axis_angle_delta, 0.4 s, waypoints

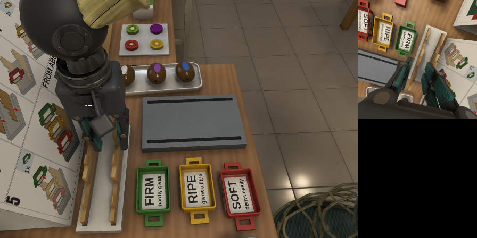R 745 -5 934, -1 0 -100, 97 22 -1, 32. Base. Camera 594 229 1339, 7 -57 -82, -99 -15 2

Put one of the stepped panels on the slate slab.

position: 0.8 0.0 -0.4; rotation: -0.14 -0.13 -0.98 2.5; gripper: 3.2
base: 0.0 0.0 0.0
